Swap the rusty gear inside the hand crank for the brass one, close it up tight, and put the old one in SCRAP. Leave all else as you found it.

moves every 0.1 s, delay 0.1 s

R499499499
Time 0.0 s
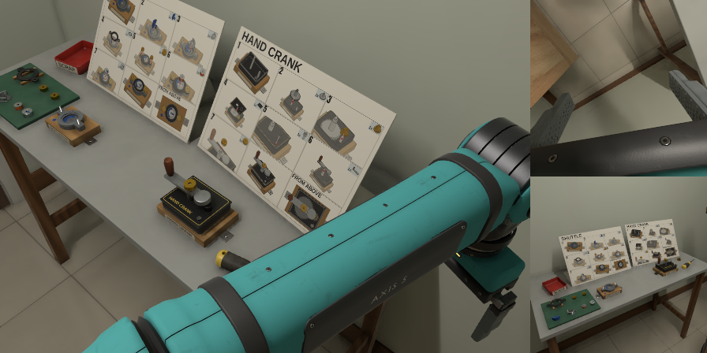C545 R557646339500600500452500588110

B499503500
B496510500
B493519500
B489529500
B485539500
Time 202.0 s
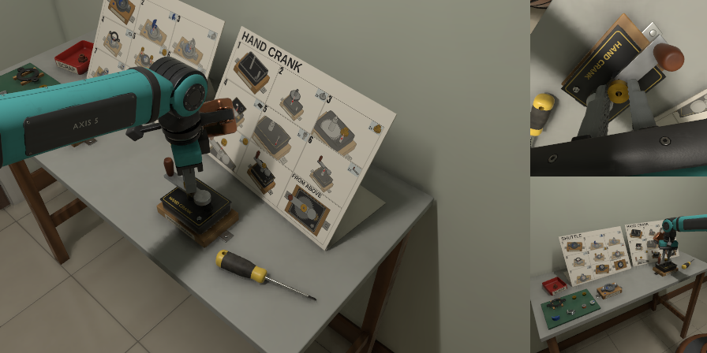C545 R460681424499600500481500598022

R500499499499574499500
R500499499499574499500
R500499499499574499500
R500499499499573500500
R500499499499573500500
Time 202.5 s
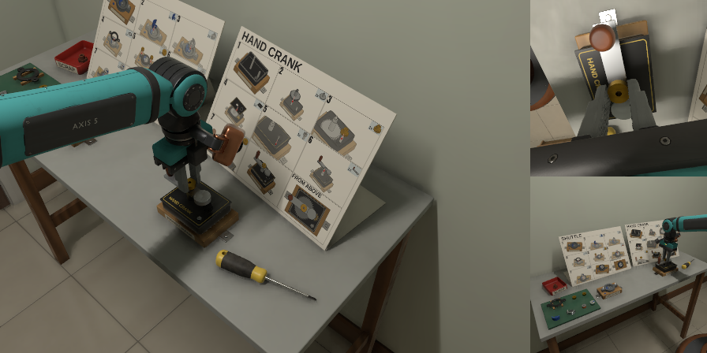C545 R460681424500600500571500570022

R500499499499573500500
R500499499499573500500
R500499499499570500500
R500499499500552500500
hold
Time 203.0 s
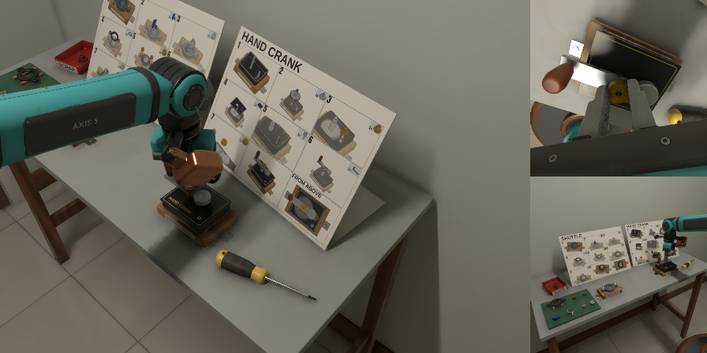C545 R460681425500600500598500480022

R500499499500513500500
hold
hold
hold
R500498499500500500513
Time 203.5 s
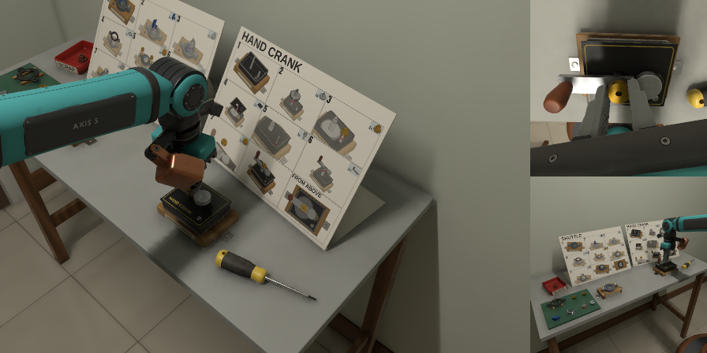C545 R460681424500600500589500455022

hold
hold
R499499499
R499499499500496500500
R499499499500478500500
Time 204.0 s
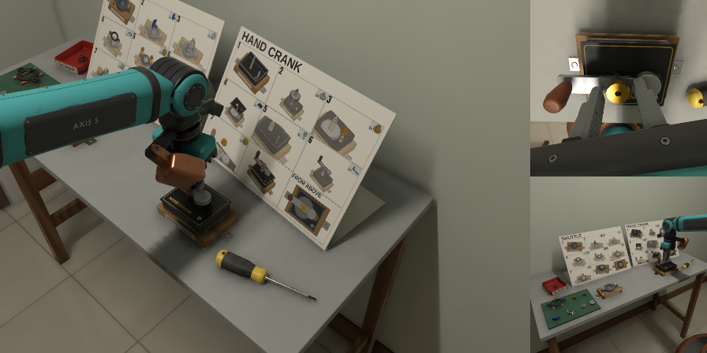C545 R461681424500600500589500455035

R499499499500457500500
R499499499500440500500
R499499499500431500500
R499499499500428500500
R499499499500427500500
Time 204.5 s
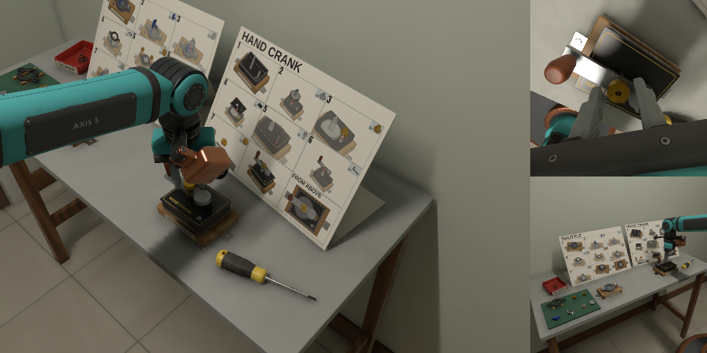C545 R460681424499600499599501516035

R500499499500427500500
R500499499501427500500
R500499499501427500500
R499498499501426500500
R499498499500426500500
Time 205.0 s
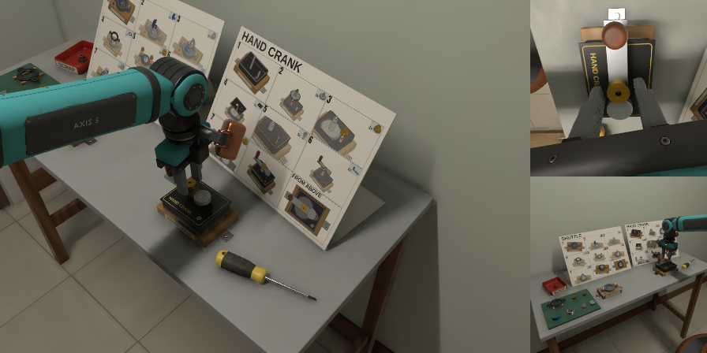C545 R461681424500600499542501591035

R499498499500426500500
R500499499500427500500
R500499499501427501500
R500499499501427501500
R500499499500427501500
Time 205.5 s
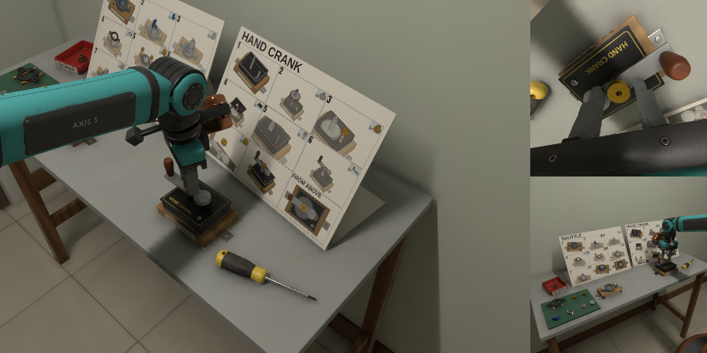C545 R460681424500600499448501585035

R499499499500427500500
R499499499500426500500
R499499499500426501500
R500499499500426501500
R500499499500427501500
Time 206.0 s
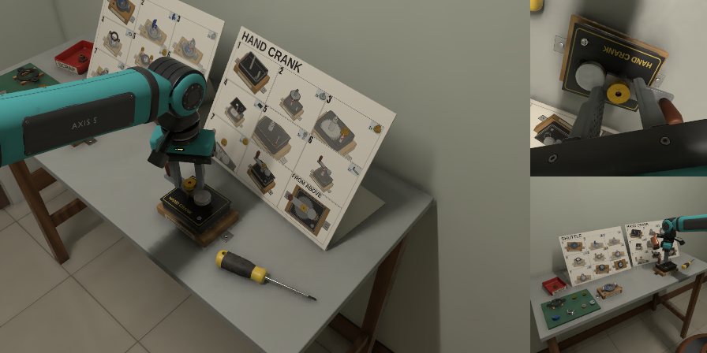C545 R460681424500600499400500504035

R500499499500427501500
R499499499500427501500
R499499499500427500500
R499499500500427500500
R499498499500426500500
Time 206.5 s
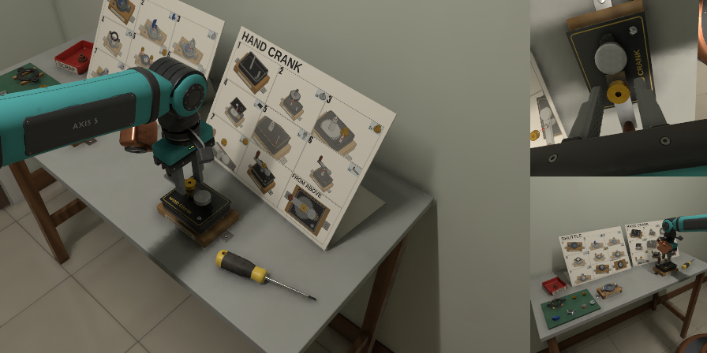C545 R460681424500600500441500419035

R500498499500426501500
R500499499500430501500
R500499499500449500500
R499499500500470500500
hold
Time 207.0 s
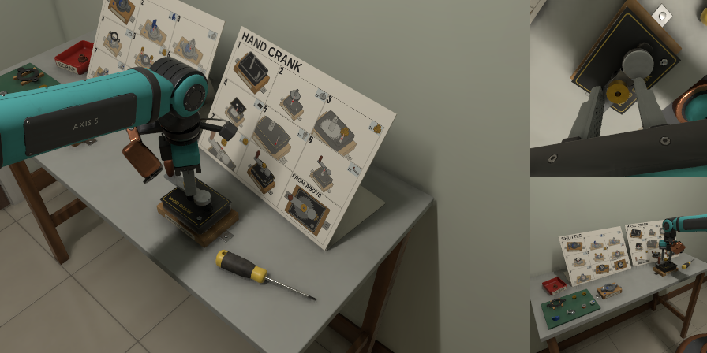C545 R461681424500600500525500403035

R499499499500495500465
R500499499
hold
hold
R500499499500504500500
R500499499500522500500
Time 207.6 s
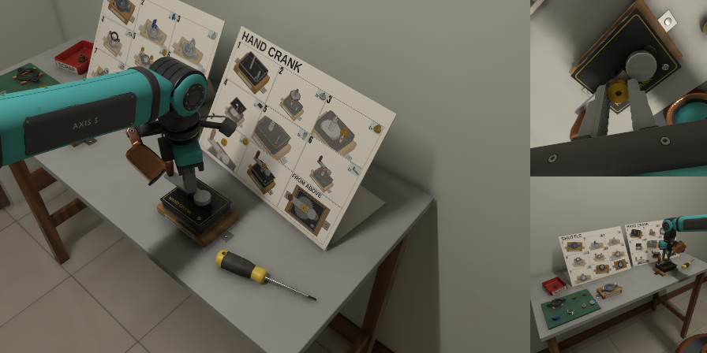C545 R460681424500600500532500405022

R500499499500543499500
R500499499500560499500
R500499499500569499500
R500499499500572500500
R500499499500574500500
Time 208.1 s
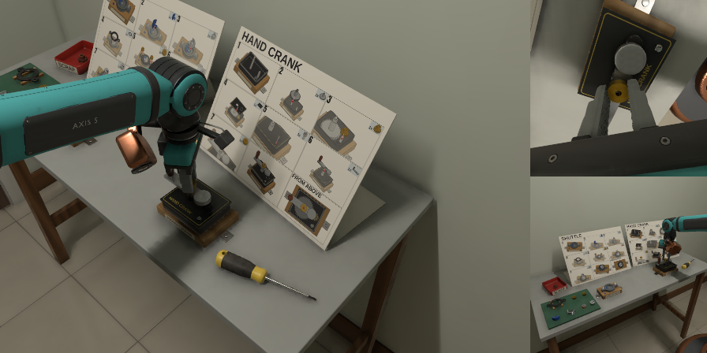C545 R460681424500600500480500402022

R500499499500574500500
R500499499500574499500
R500499499500574499500
R500499499500574499500
R500499499500573499500
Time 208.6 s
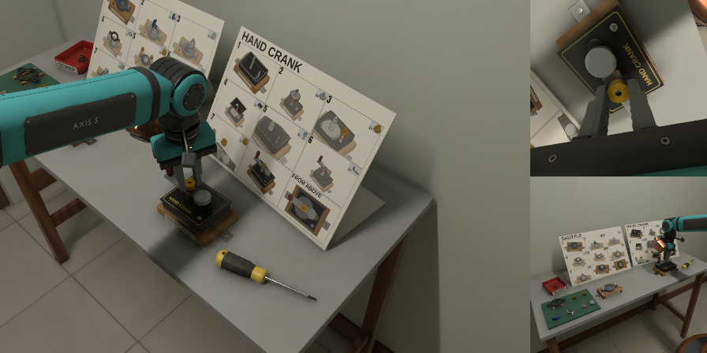C545 R460681424500600500407500463022

R500499498500573499500
R500499498500573499500
R500499498500574499500
R500499499499574499500
R500499499499574500500
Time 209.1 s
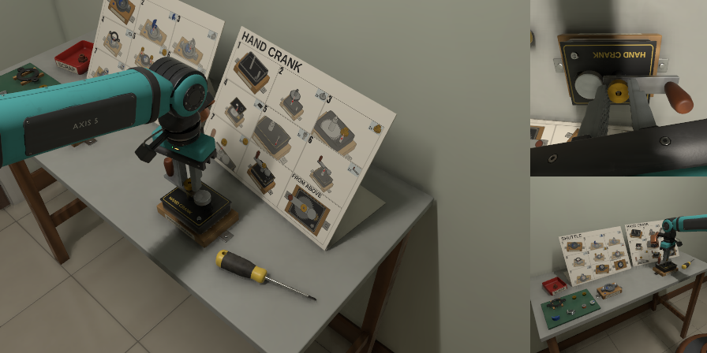C545 R460681424500600500417500556022

R500499499499573500500
R500499499499573499500
R500499499499573499500
R500499499499573499500
R500499499499574499500
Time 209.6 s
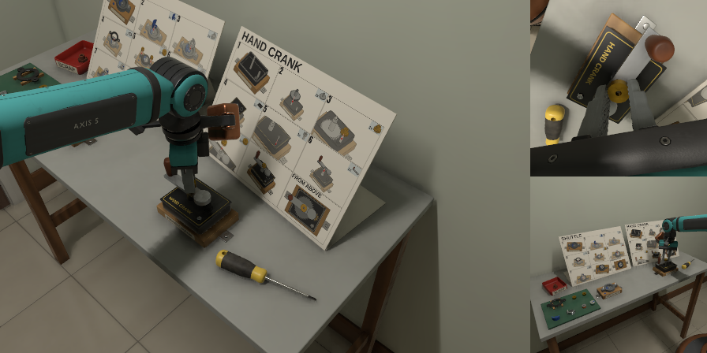C545 R460681424499600500501500600022

R500499499499574499500
R500499499499574499500
R500499499499573500500
R500499499499573500500
R500499499499573500500
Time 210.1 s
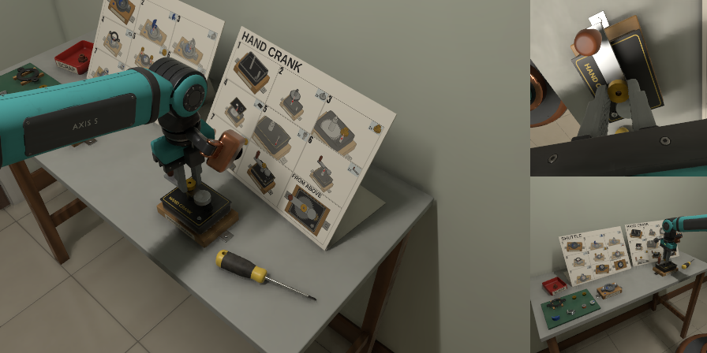C545 R460681424500600500584500555022

R500499499499573500500
R500499499499570500500
R500499499499552500500
hold
R500499499500513500500
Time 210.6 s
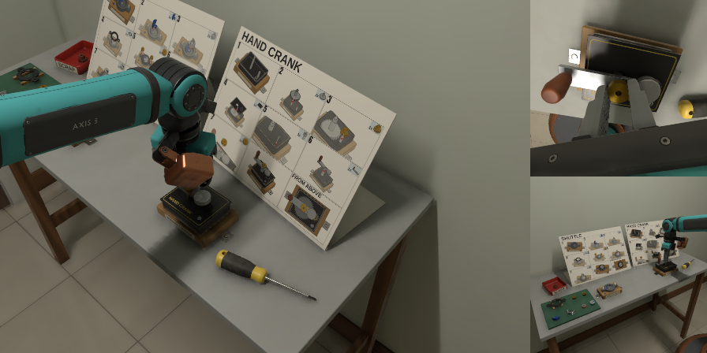C545 R460681424500600500594500466022

hold
hold
hold
R500499499500500500513
hold
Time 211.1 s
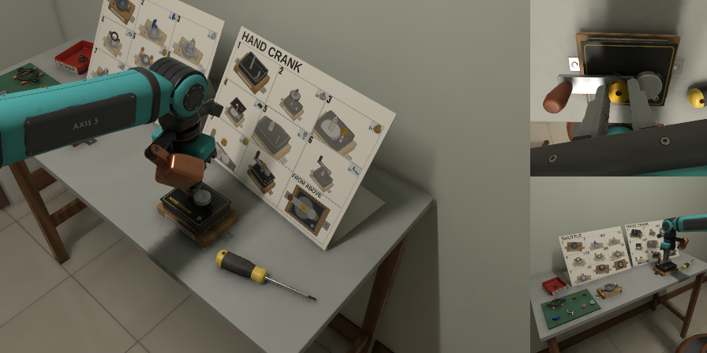C545 R460681424500600500589500455022

hold
hold
R499498499500496499500
R499499499500478500500
R499499499500457500500
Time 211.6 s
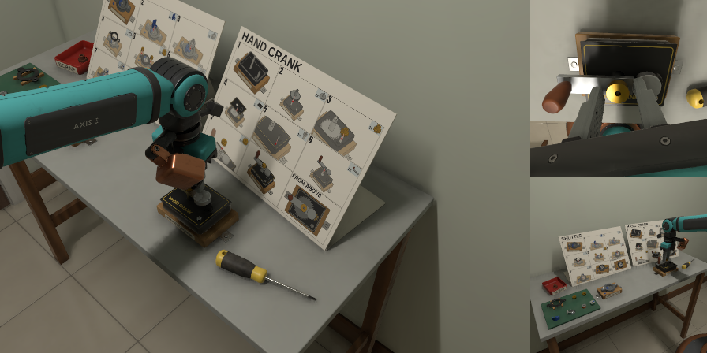C545 R461681424500600500590500457035

R499499499500440500500
R499499499500431500500
R499499499500428500500
R500499499500427500500
R500499499500427500500
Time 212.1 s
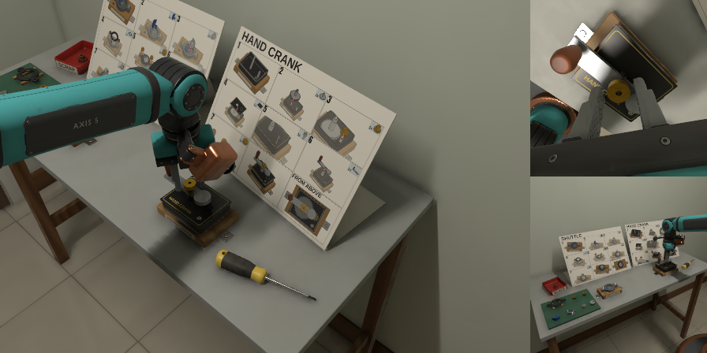C545 R460681424500600499594501535035

R500498499501427500500
R499498499501426500500
R499498499501426500500
R499499499500426500500
R500499499500427500500
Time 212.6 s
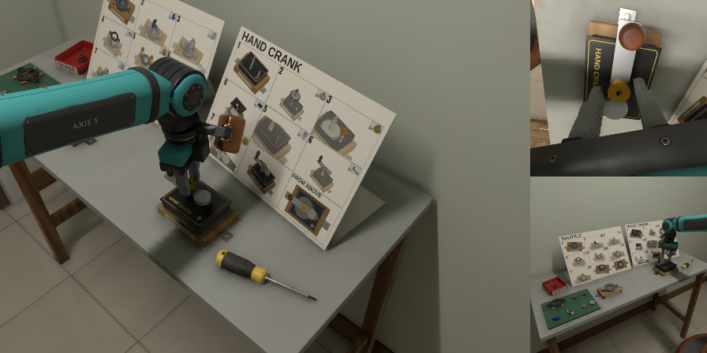C545 R460681424500600500523500597035

R500499499500427501500
R500499499500427501500
R499499499500427501500
R499499499501427501500
R499499499501426501500
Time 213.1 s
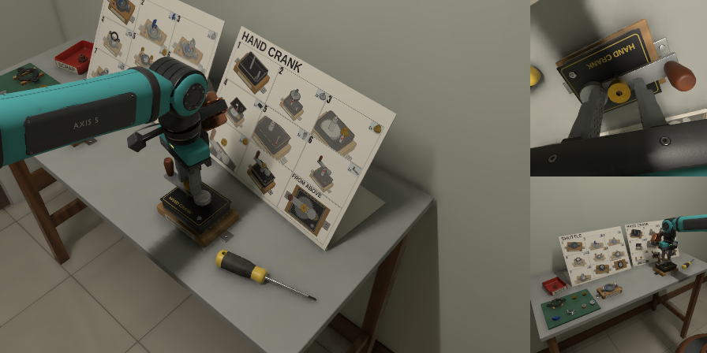C545 R460681424500600499432501574035

R500499499501426500500
R500499499500426500500
R500499499500427500500
R499499500500427501500
R499499500500427501500
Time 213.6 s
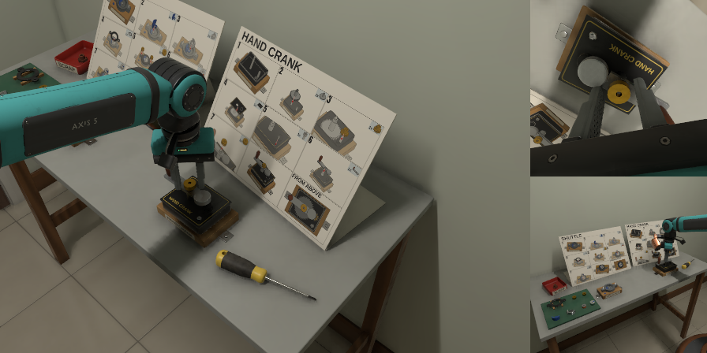C545 R461681424500600500401500484035

R499499499500427501500
R500498499500427500500
R500498499500426500500
R500499499500426500500
R499499499500426500500
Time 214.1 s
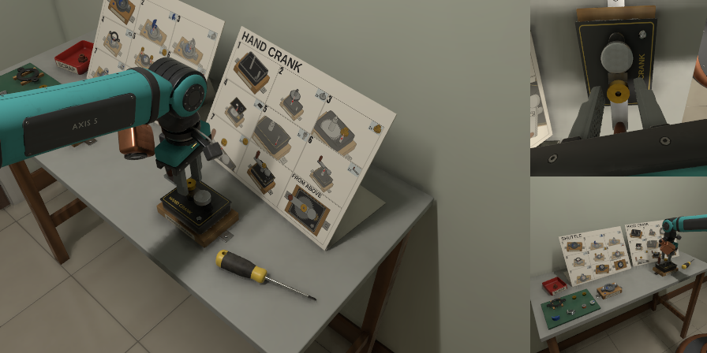C545 R461681424500600500458500409035

R499499499500430500500
R499499499500449500500
R500499500499470500500
hold
R500499500500495500465
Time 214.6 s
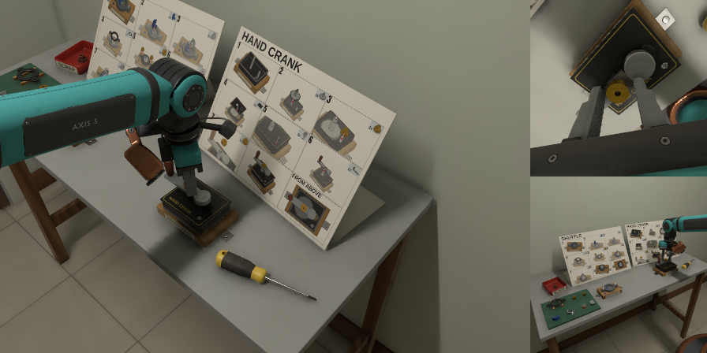C545 R461681424500600500529500404035

R499499499500499500500
hold
hold
R499498498500504500500
R499498498500522500500
R499498498500543500500
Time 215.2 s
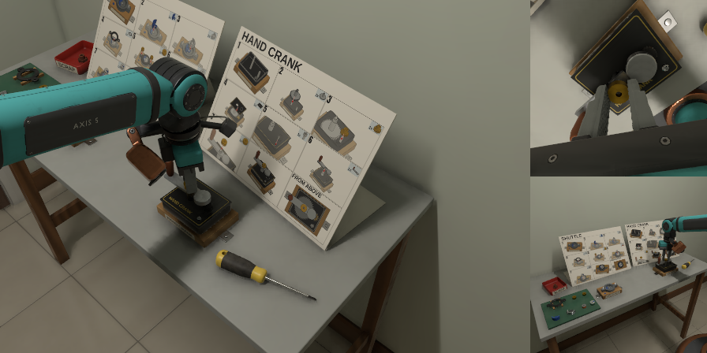C545 R461681425500600500531500405022

R499498499500560500500
R499498499500569500500
R499498499500573500500
R499499499500574500500
R499498499500573499500
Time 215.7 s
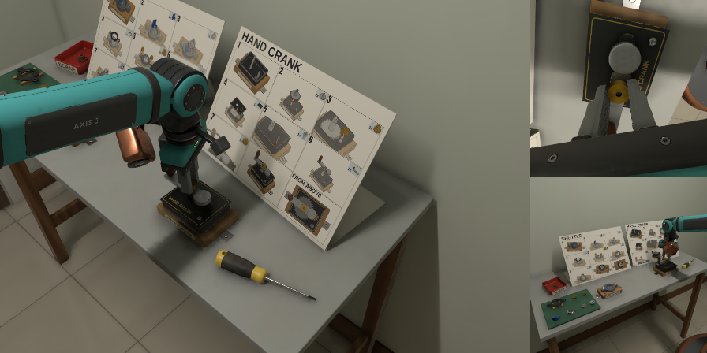C545 R461681424500600500461499408022

R499498499500573499500
R499498499500573499500
R499498499500574500500
R499499499500574499500
R500499499500574499500
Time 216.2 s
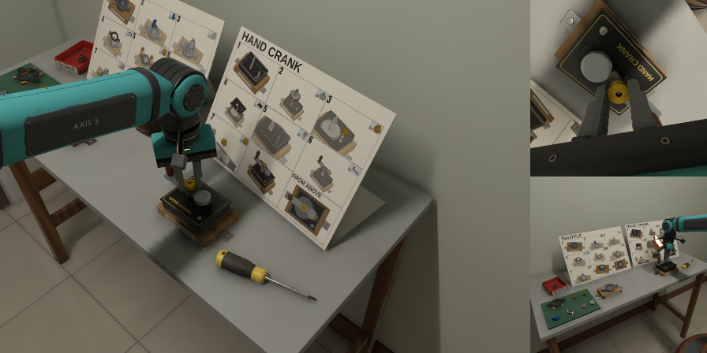C545 R460681424500600499402500481022

R500499499500573499500
R500498499500573499500
R500498499500573499500
R500499499500573499500
R500498499500574499500
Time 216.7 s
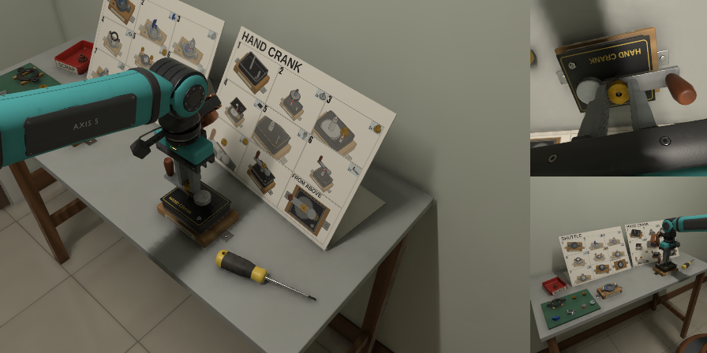C545 R460681424499600500430500571022

R500498499499574499500
R500498499499574499500
R500498499499573499500
R500499499499573499500
R500499499499573499500
